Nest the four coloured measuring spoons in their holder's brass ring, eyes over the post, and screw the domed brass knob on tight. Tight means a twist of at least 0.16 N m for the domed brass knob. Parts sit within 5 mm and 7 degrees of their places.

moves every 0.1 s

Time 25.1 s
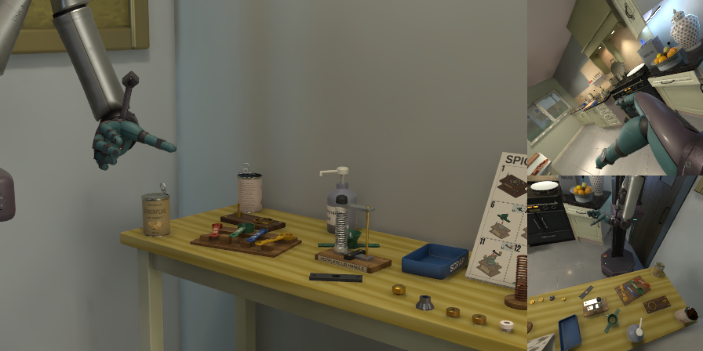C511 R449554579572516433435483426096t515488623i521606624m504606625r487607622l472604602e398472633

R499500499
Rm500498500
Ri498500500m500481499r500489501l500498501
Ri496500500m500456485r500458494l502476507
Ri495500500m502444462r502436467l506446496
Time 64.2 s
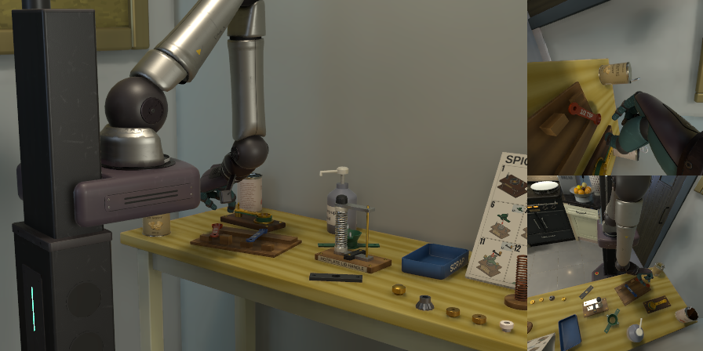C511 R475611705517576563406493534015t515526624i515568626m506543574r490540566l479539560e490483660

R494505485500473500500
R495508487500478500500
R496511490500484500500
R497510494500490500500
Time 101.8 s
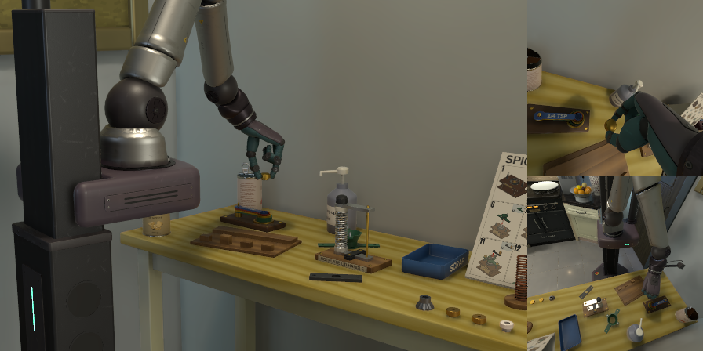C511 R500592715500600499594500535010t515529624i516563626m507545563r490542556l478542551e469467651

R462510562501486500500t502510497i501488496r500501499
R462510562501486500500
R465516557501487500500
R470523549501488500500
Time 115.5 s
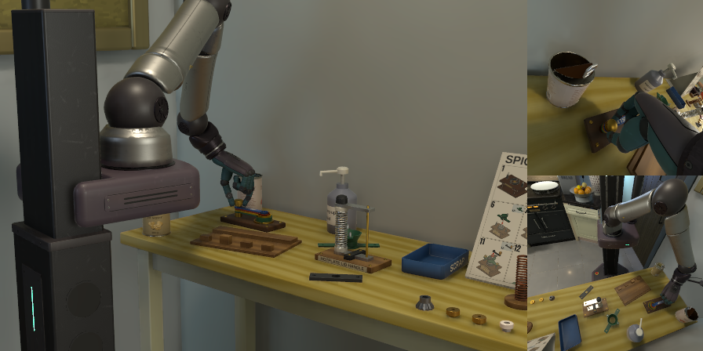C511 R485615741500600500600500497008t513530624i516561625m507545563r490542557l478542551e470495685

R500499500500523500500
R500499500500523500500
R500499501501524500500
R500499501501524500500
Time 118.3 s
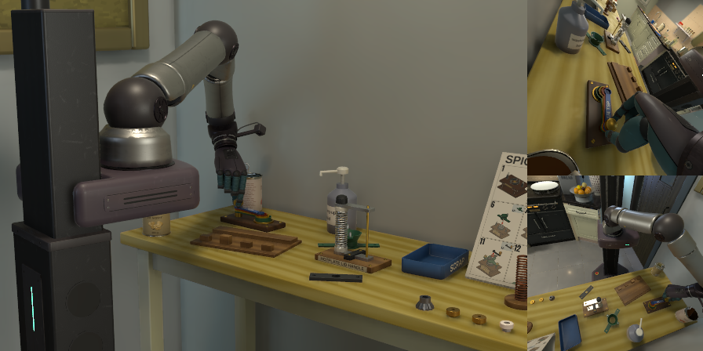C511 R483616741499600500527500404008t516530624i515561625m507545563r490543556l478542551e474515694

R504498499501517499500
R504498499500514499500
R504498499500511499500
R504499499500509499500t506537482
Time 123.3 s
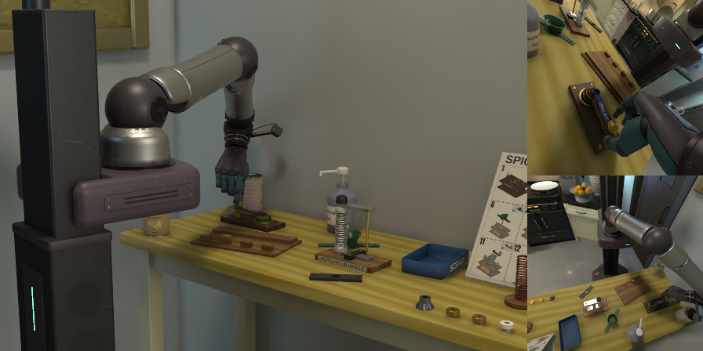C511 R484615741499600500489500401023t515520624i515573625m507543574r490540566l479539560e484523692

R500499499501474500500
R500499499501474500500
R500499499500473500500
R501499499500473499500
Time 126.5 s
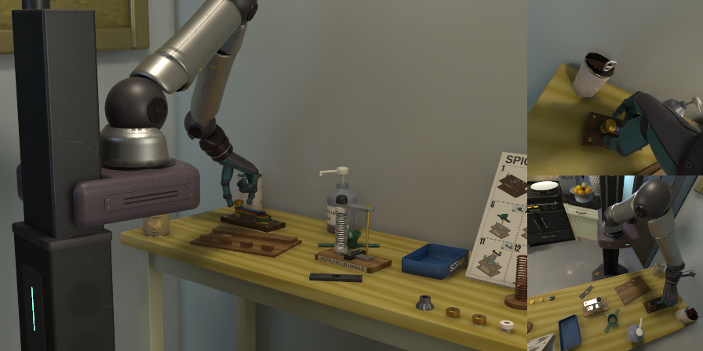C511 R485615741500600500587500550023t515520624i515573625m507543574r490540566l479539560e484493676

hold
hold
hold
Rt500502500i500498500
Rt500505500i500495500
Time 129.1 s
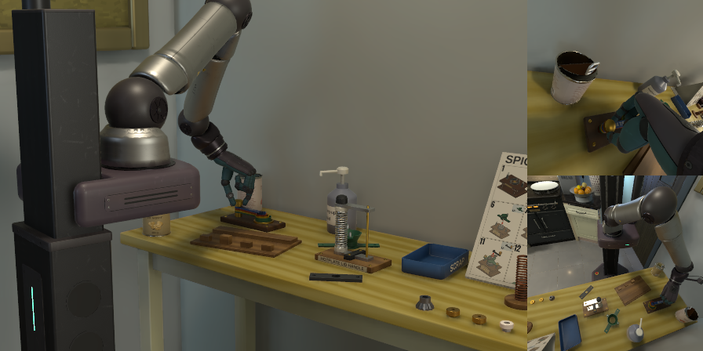C511 R485615740500600500600500508007t512530624i516559625m507544564r490540557l479540552e481497681

R499499499500524500500
R499499499500524500500m500501499r500502499l500501499
R499499499500523500500
R499499499500523500500
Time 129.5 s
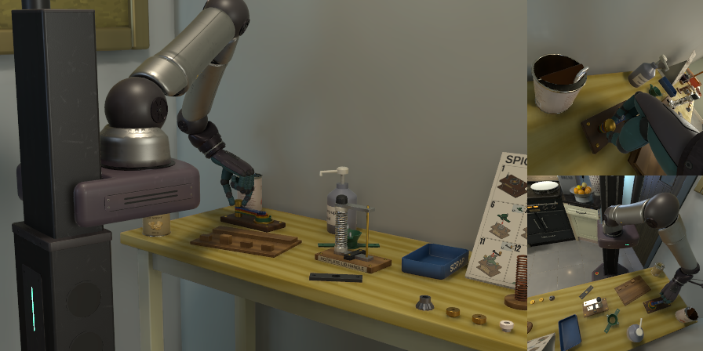C511 R485615740500600500598500483007t513530624i516559625m507545563r490542556l478541551e480501684

R500498500500523499500
R500498500501524499500
R500498500501524500500
R500498500501524500500
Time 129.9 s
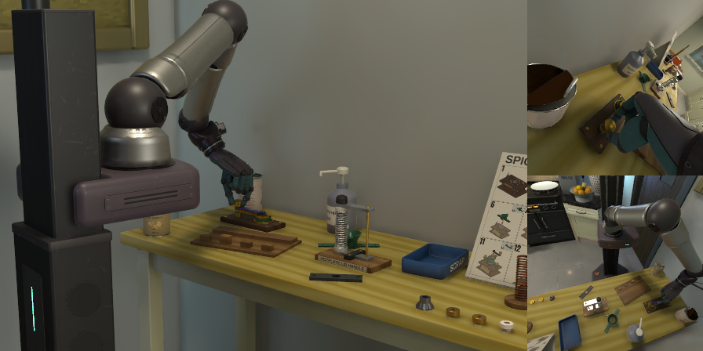C511 R484615740500600500591500459007t513530624i516559625m507545563r490542556l478541551e479504687

R500499500500523500500
R500499500500523500500
R501499500500523500500t510536483r500501499l500501500
R501498500500524500500
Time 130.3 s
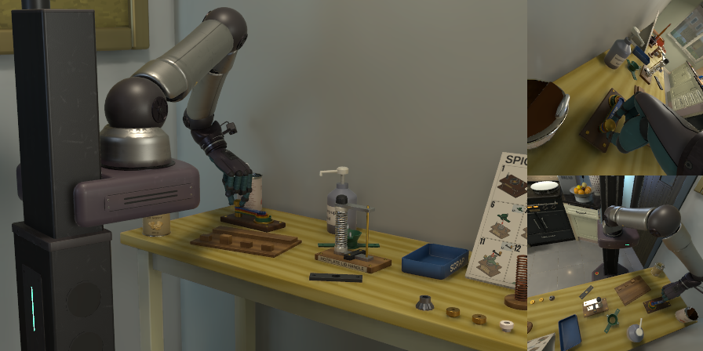C511 R484615740500600500578500438007t514530624i516559625m507545563r490543556l478542551e479508689

R501498500500524500500
R501498500500524500500
R502498500501523500500
R502499500501523499500
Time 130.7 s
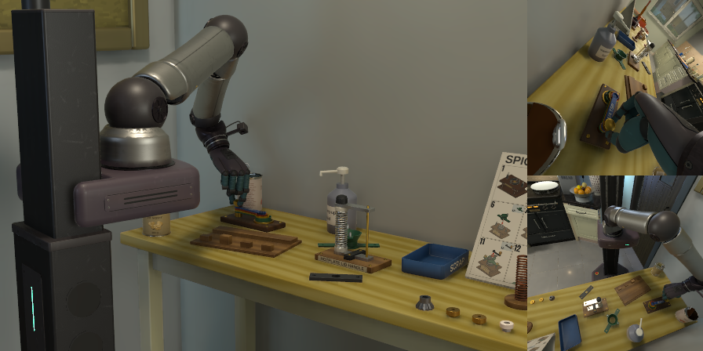C511 R483615740500600500560500420007t516530624i516559625m507545563r490543556l478542551e479512691

R502499500501523499500
R502498500500524499500
R503498500500524500500
R503499499500524500500
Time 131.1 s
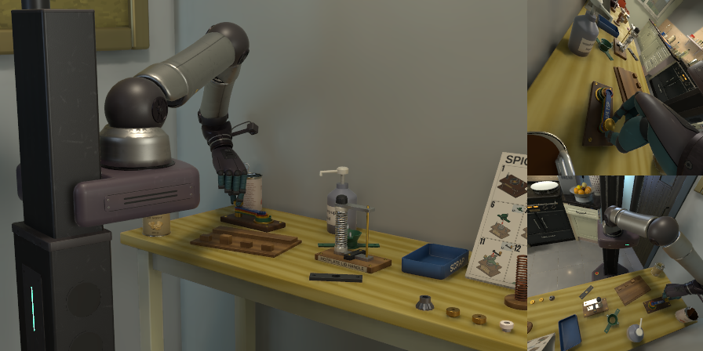C511 R483615741500600500539500408007t516530624i516559625m507545563r490543556l478542551e480516692

R503498499500524500500
R503498499500524499500
R503498499500524499500i507467482
R503498499500524499500
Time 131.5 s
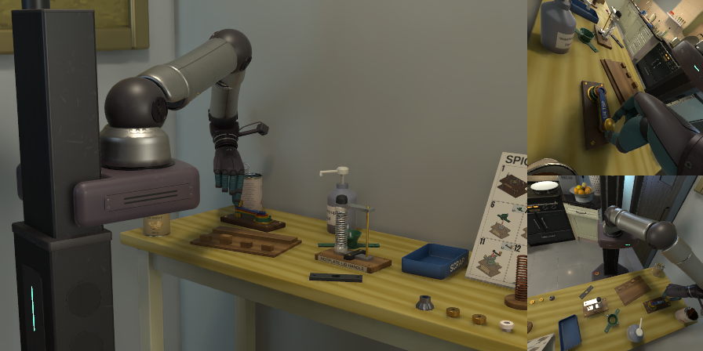C511 R483615741500600500515500401007t516530624i516559625m507545563r490543556l478542551e481520692

R504499498501520500500
R504499498501516500500
R504498498500512500500
R504498498500510499500
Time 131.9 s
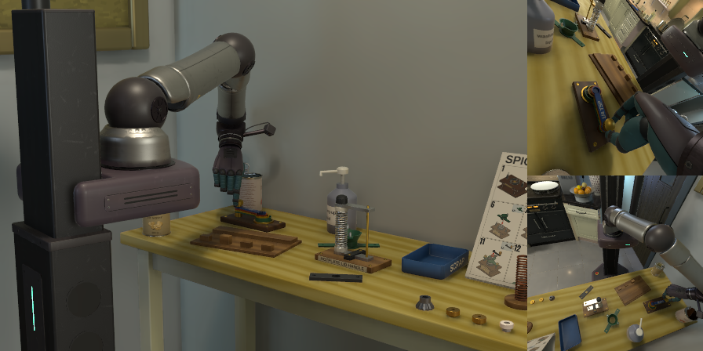C511 R482615741499600500498500400007t516530624i516559625m507545563r490543556l478542551e483522692

R504498498500509499500
R504499497500508499500
R504499497500508500500
R504499497500508500500
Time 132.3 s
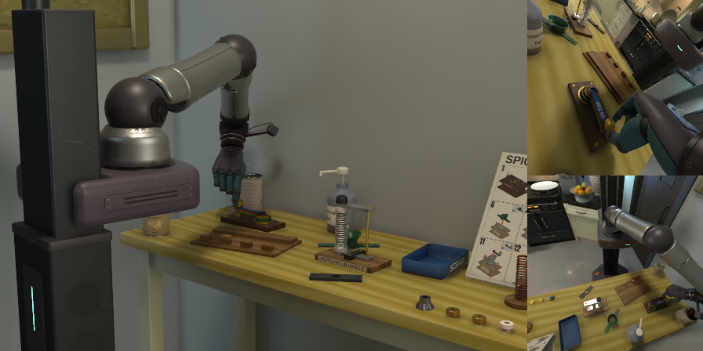C511 R482615742500600500489500401007t516529624i516559625m507545563r490543556l478542551e484523692

R500499498500500500500
hold
R500499498
hold
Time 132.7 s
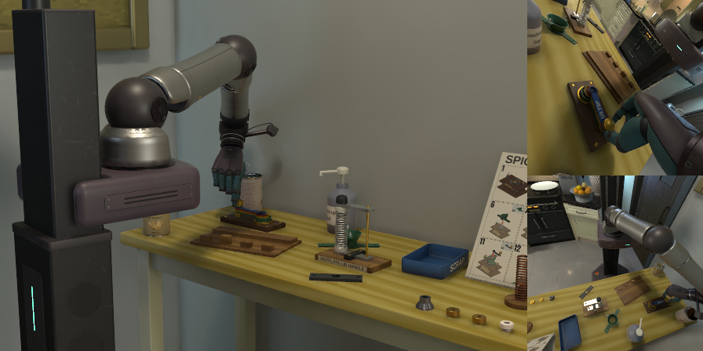C511 R482615742499600500490500400007t518529624i516559625m507545563r490543556l478542551e484523692

hold
R504499497500505499500
R507499497500510499500t504537482
R507499497500514499500
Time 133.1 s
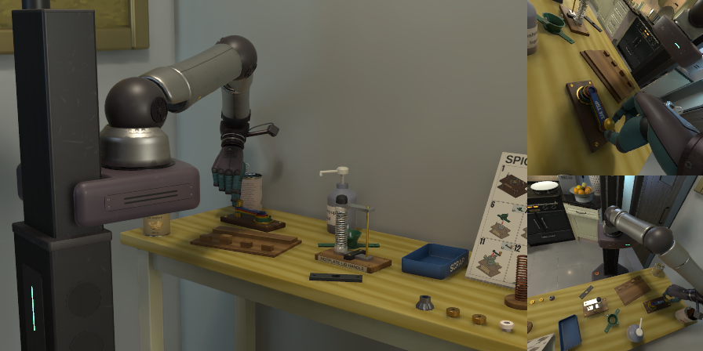C511 R482615742500600500485500401007t517530624i516559625m507545563r490543556l478542551e484523692

R506498497500516499500
R505498497500517499500
R505498497500516499500
R505499497500512500500
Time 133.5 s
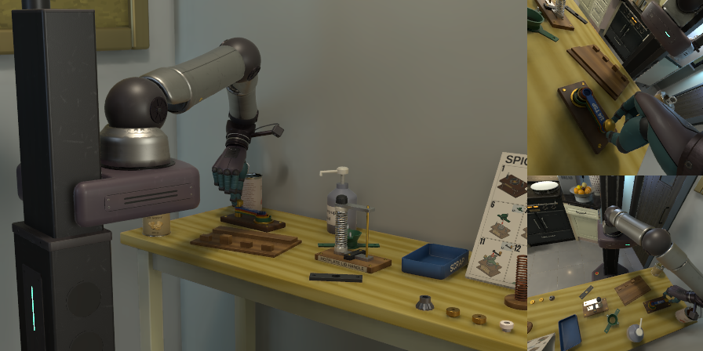C511 R483615742500600500469500405007t513530624i516559625m507545563r490543556l478542551e486524691

hold
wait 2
R504498497500501499500
hold
hold
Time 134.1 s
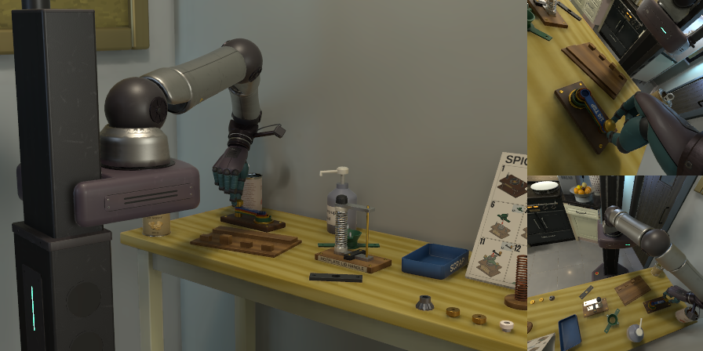C511 R483615742500600500465500406007t512530624i516559625m507545563r490543556l478542551e487525690

R500499498500500500500
hold
Rt511537482
R502499498
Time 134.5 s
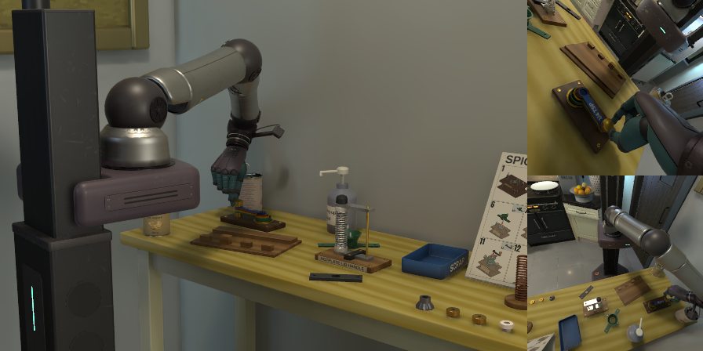C511 R481615742498600500465499406000t511543619i517553623m507545563r490543556l478542551e487525690

Rt507523489i506471483
Rt505516492
hold
Rt506515491i507469482
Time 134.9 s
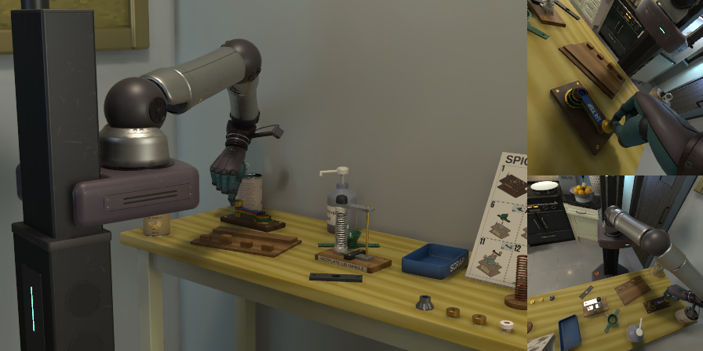C511 R481615741498600500465499406000t512551617i517553623m507545563r490543556l478542551e487525690

Rt506513492i507472484
Rt504500498i504485493m500500502r500498502l501499502
Rt503481504i501508502m500499504r500498506l501497504
Rt500469506i497520504m499500508r500497508l500498505
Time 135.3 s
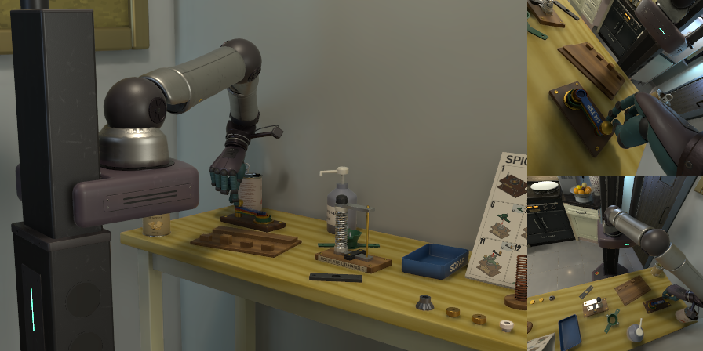C511 R481615741499600499465499406000t513551615i525556625m507544566r490541559l479540554e487525690

Rt500465508i488521502m499501507r500499508l500499504
Rt504465508i492515501m500500506
Rt507477504i497504499m500499504r500500502l500500502
Rt502496501i499499499m500500502r500500501
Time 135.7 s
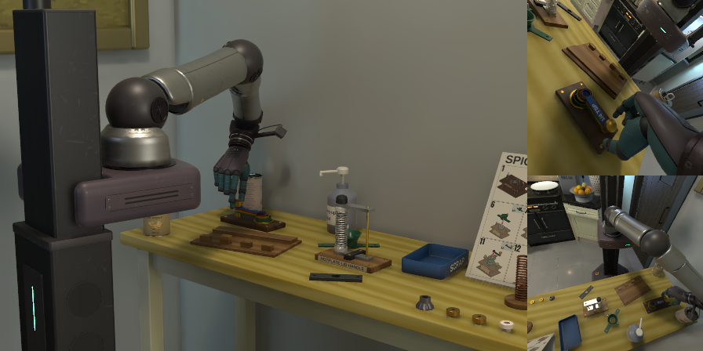C511 R483615742499600500465500406031t515513624i515573627m506544573r490540566l478540557e487525690

Rt500506500m500500502l500500502
Rt499510500i500499500m500500501
Rl501500502
hold
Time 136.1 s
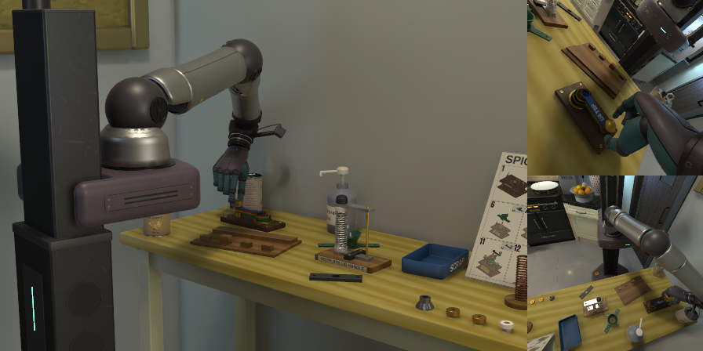C511 R483615742500600500465500406021t515522624i515572626m506544574r490540566l479539559e487525690

hold
Rt500501500
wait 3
R502499498500496499500t500498500i500503500
R503499497500492499500
R503499497500487499500i500502500
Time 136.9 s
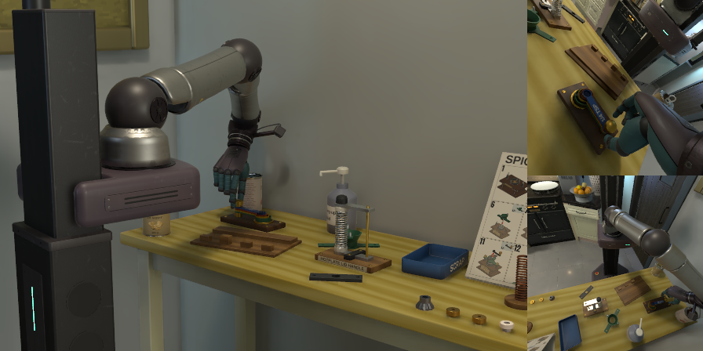C511 R483615741500600500469500405023t515521624i515575626m506544574r490540566l479540560e487525690

R502499498500483500500
R501499498500479500500
R501498499500476500500i500499500
R501498498500475500500
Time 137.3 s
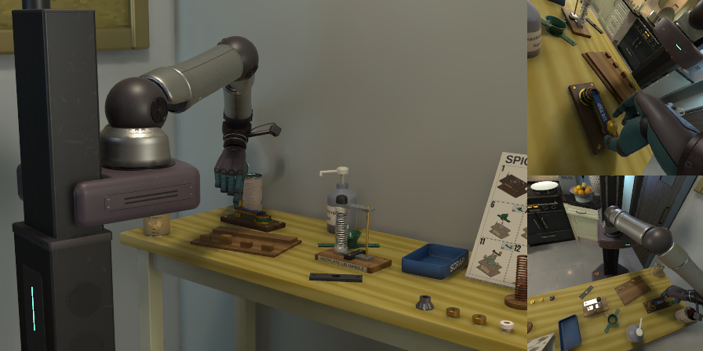C511 R484615741500600500491500400023t515521624i515574626m506544574r490540566l479540560e485523691

R501498499500474500500
R500499499500474500500
R500499499500474499500
R501499499500474499500
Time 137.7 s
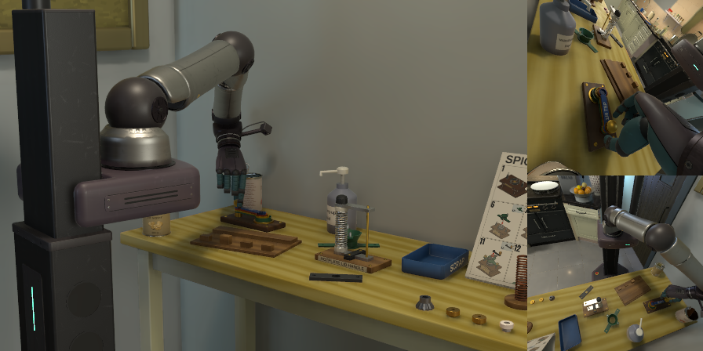C511 R484615741500600500519500402023t515521624i515574626m506544574r490540566l479540560e483521692

R501499498500473499500
R501499498500473500500
R500499498500473500500
R500499499500474500500
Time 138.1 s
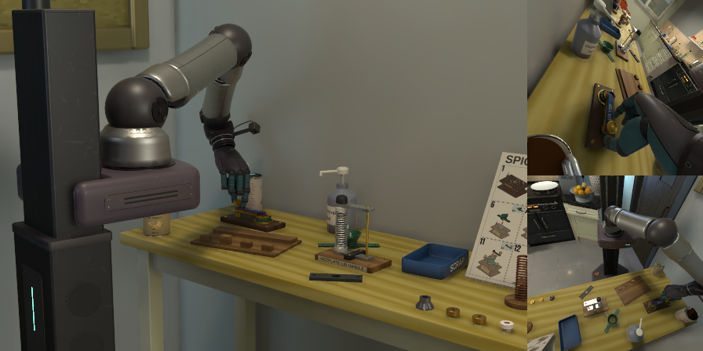C511 R484615741500600500546500411023t515521624i515574626m506544574r490540566l479540560e481517691

R500499499500474500500
R500499499500474500500
R500499499500474500500e495485496
R500499498500474500500
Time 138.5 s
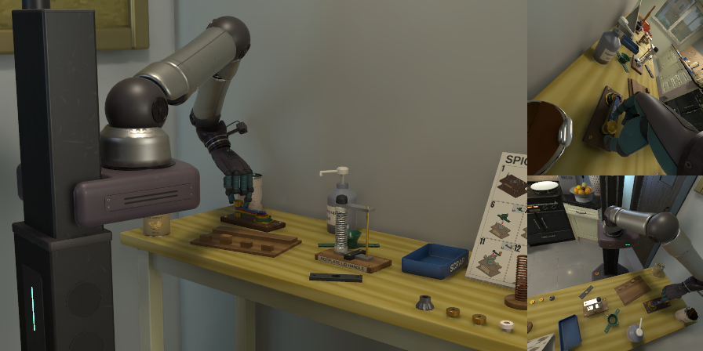C511 R485615741500600500569500428023t515521624i515574626m506544574r490540566l479540560e480513690

R501499499500474500500
R500499498500474500500
R501499499500474500500
R500499498500473500500
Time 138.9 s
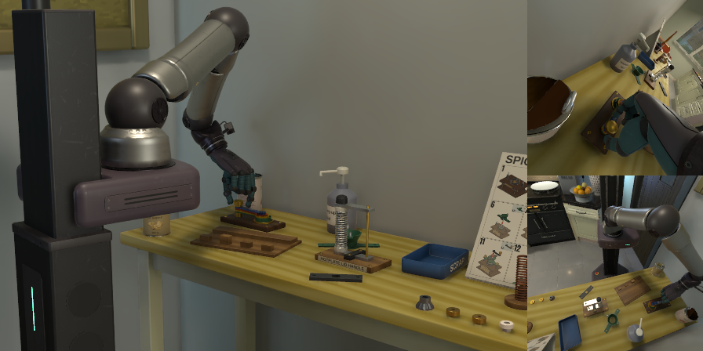C511 R485615741500600500587500450023t515521624i515574626m506544574r490540566l479540560e480508688

R501499499500473500500
R501499498500473500500
R501499498500474500500
R500499498500474500500
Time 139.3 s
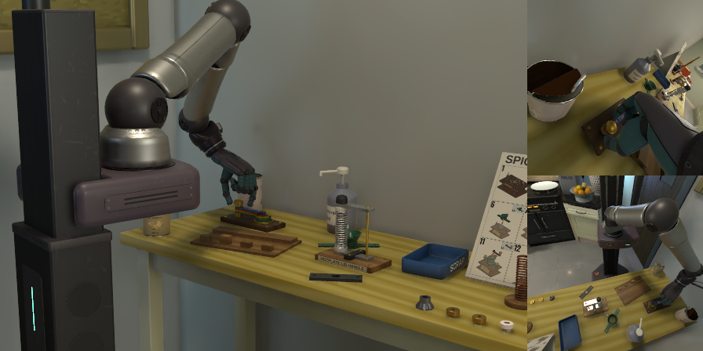C511 R485615741500600499597500477023t515521624i515574626m506544574r490540566l479540560e481504685

R500499499500474500500
R500499499501474500500
R501499499501474500500
R501499498501474500500
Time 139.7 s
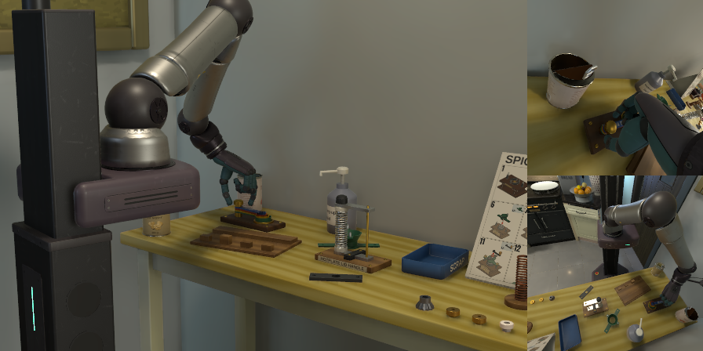C511 R485615741500600500600500505023t515521624i515574626m506544574r490540566l479540560e482500682

R500499498500473500500
R500499498500474500500
R500499499500474500500
R500499499500476500500
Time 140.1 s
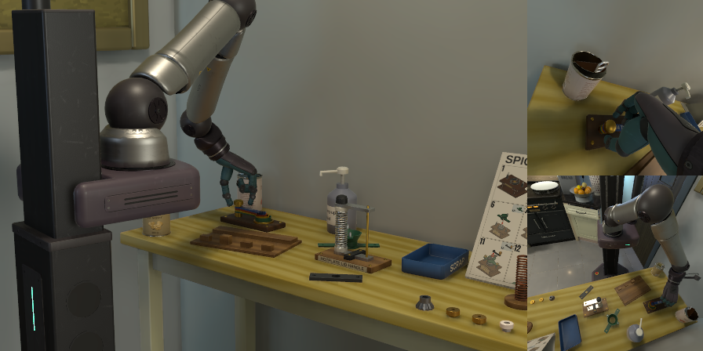C511 R485615741500600500595500533023t515521624i515574626m506544574r490540566l479540560e484496678

R501499499500478500500
R500499498500481500500
R500499498500484500500
R500499499501489500500
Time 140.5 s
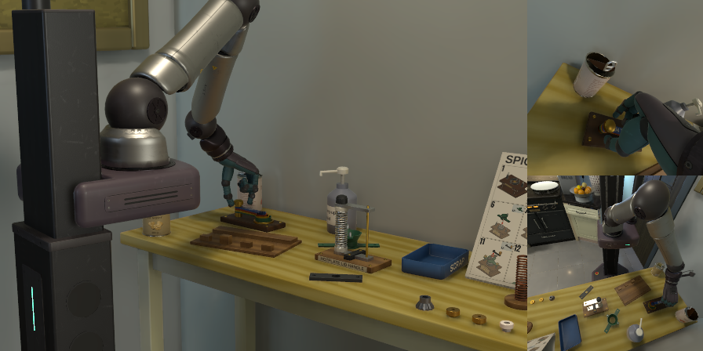C511 R486615741501600500586500551023t515521624i515574626m506544574r490540566l479540560e485494675

R500499499
hold
hold
R500499499500500500500
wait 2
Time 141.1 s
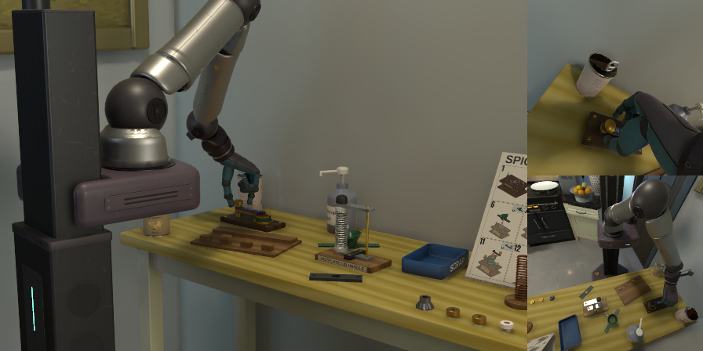C511 R486615741500600500584500554023t515521624i515574626m506544574r490540566l479540560e486493674

Rt500504500i500491499
hold
Ri500491500
Rt500503500i500494500
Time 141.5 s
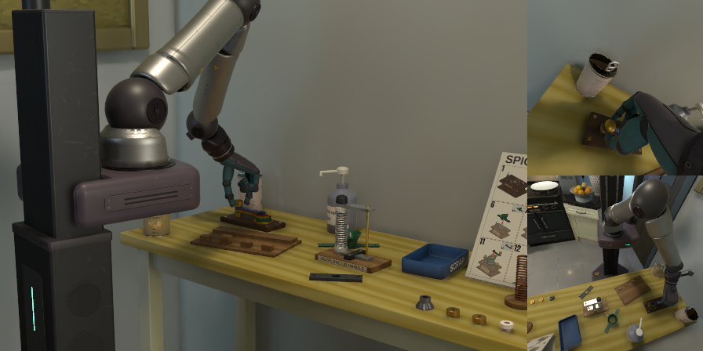C511 R486615741500600500584500554015t515524624i515565626m506544574r490540566l479540560e486493674

Ri500494500
Rt500503501i501493500
Rt500503500
Rt500505499i501492498
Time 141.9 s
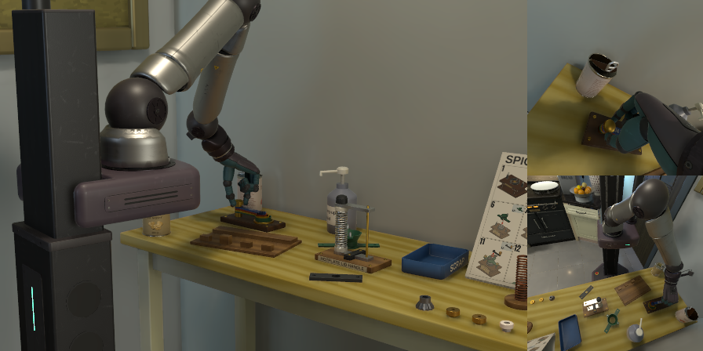C511 R486615741501600500584500554011t515526625i516561627m506544574r490540566l479540560e486493674

Rt501517495i503480492m500500497r500500498l500500498
Rt503529489i506469484r500500497
R499499499500501500500t504535485i507465480m500500497l501500497
R497499499500507500500t507535485i507466480m500500497r500500497
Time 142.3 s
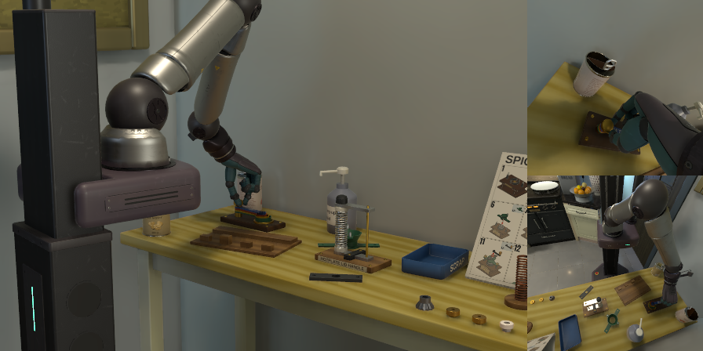C511 R488615740501600499585499553000t511543619i517551623m506544571r490540563l479540557e486493674

R495498501501513500500t508531486i507466480m500500497r500500497l501500498
R492498501501518501500t507517492i506471482m500500497l500500498
R492498501501521501500i506469482m500500497r500500497l500500498
R492498501500522501500t508517492i507468481m500500497l500500498
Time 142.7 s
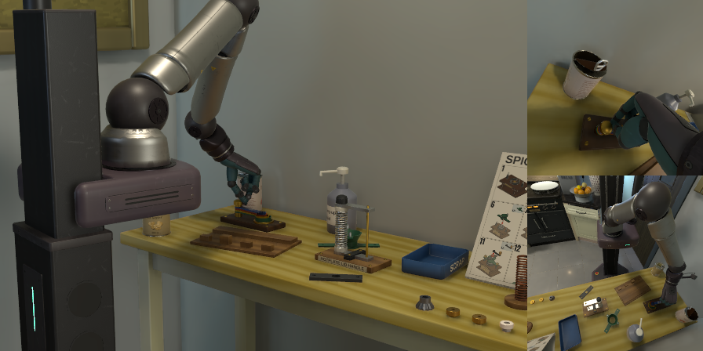C511 R488615740501600500593499536000t510548618i517551624m506544568r491540560l479540555e485495676

R491499501500523501500t508518491i507466480m500500497r500500497l500500498
R491499501500523501500t508519490i507465479m500500497l500501498
R491499500500523501500t509520490m500500497r500501498l500501498
R491500500500522501500i508463477m500501498
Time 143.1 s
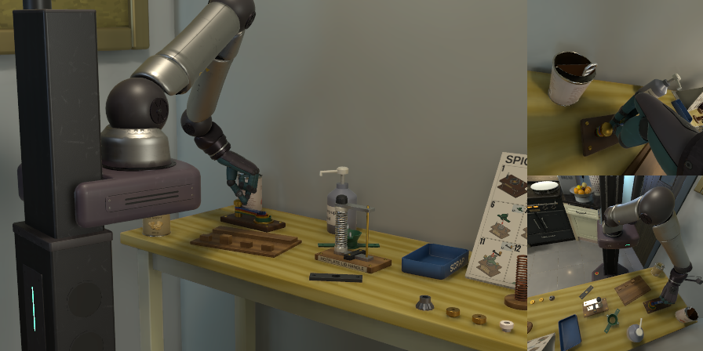C511 R487615740501600499599499511000t510548618i517550625m506544564r491540558l479541552e483497680

R491500500500522501500t509521489m500501498l500501499
R491500501501522501500i508462476r499501499l500501499
R491500501501523501500t509521488
R491500502500523501500r499501499
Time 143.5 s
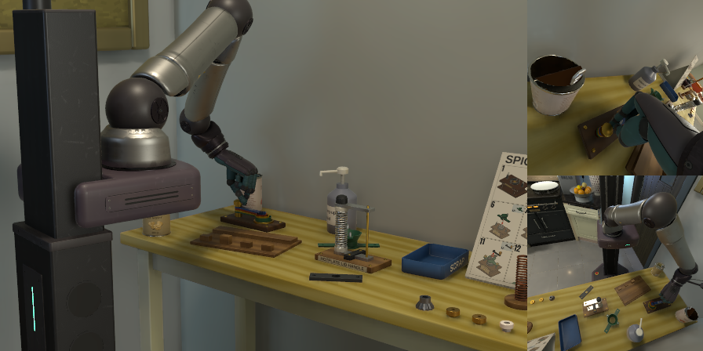C511 R487615740501600500599499487000t509549618i517550625m506545562r490541557l478542551e481500683

R491500502500522501500t510521488i508462475r500502499
R491500502500516501500
hold
hold
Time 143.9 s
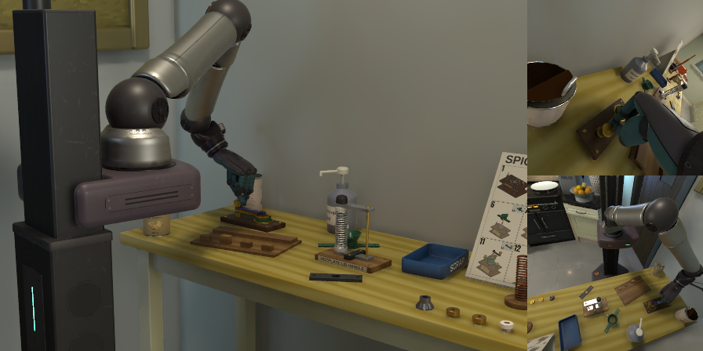C511 R487615739501600499595499470000t509550618i517550625m506545562r490543556l478542551e481503685

Rt510520489i508463476
Rt508512493i506470483m500501498r499501498l500501498
R499499499500500500500t507505498i505478490m500501497
Rt506497501i504486495r500501498
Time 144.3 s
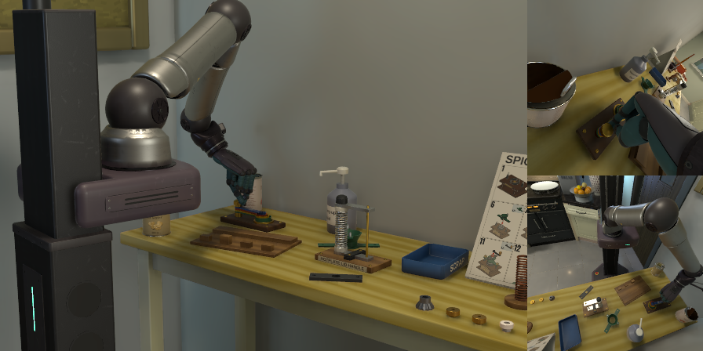C511 R487615739501600499595498469000t509548619i517550625m506546560r490544554l478543549e480503685

Rt506490503i503495499m500501498r500501498l500501499
R498500501t504490503i500497499m500499502r500500501l500499501
Rm500498505r500499503l501498503
R497499501t503491503m500499505r500499502l501499502
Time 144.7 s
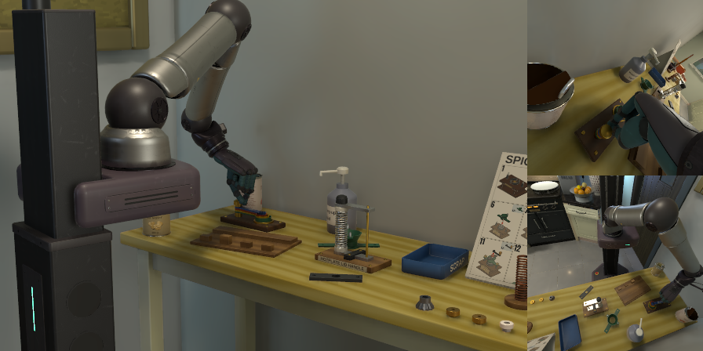C511 R487615739502600498595498469000t510546619i520549625m506545563r490543556l478541551e481503685

R499497498t504486504i498504501m500499506r500498505l501497503
R501494496t505479505i497517502m500500506l501499504
R501488496t504476505i496524501m500500506r500498506l501498507
R500485499501498500500t506477504i497522500m500500506
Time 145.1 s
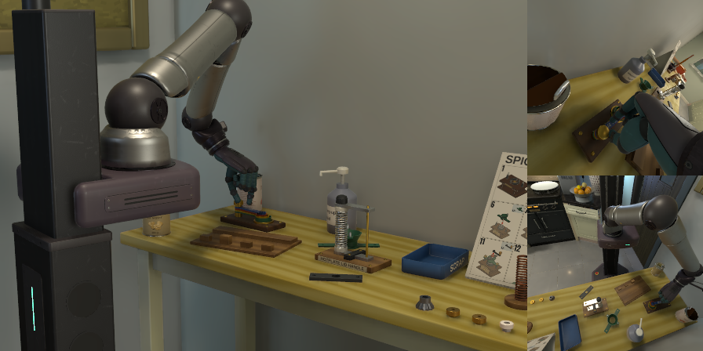C511 R488613738501600499595499470011t511529623i516565628m506544570r490541561l479539556e481502684

R497488502501494500500t507481503i498512498m500499505
R495492504501489500500t504491501i499505498m500500502r500500502l500500502
R493495505501486501500t500500501m500500502r500500502
R492497506501484501500t499504500r500500502
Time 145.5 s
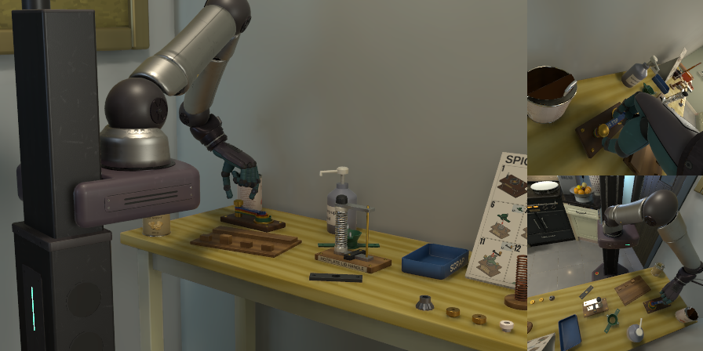C511 R486610740501600500598499480026t516517625i515573625m506544574r490540564l479539559e481499682

R493499506501484501500r500500502
R494500505501483501500
R495501504501483501500t499501500
R495502503501485501500
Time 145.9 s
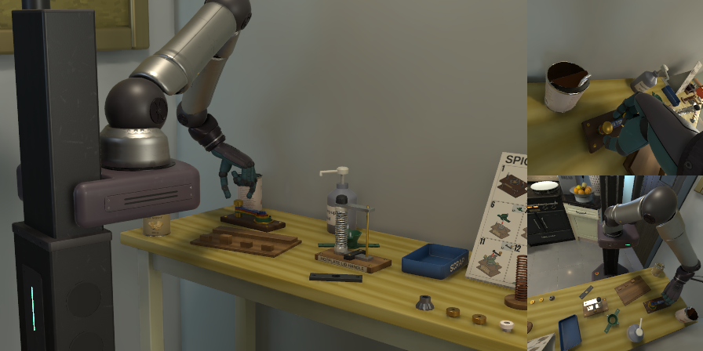C511 R484611742500600500600500498024t515520625i515573625m506544574r490540566l479539559e481497681

R497503502
R498505501500494500500
R500506499
R500507499
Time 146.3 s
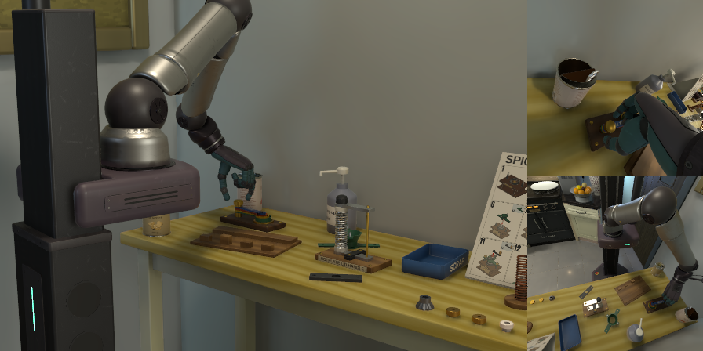C511 R484612742500600500600500505023t515520625i515573625m506544574r490540566l479539559e481497681

R500507499
R500507499
R500506499
R500505499
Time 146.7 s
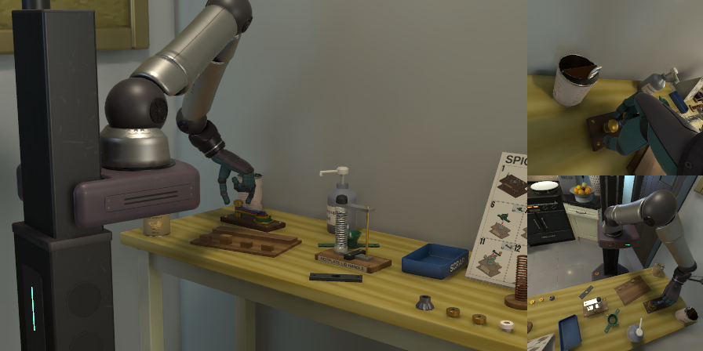C511 R484615742500600500600500505023t515520625i515573625m506544574r490540566l479539559e481499682

hold
hold
hold
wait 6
R501499497
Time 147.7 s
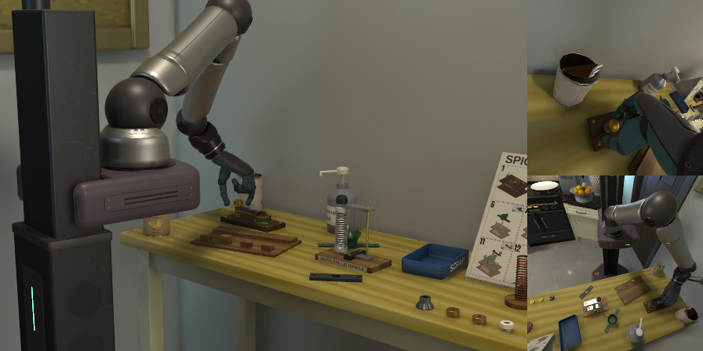C511 R484615742500600500600500505023t515520625i515573625m506544574r490540566l479539559e481500682

R502499496
hold
R502499497
hold
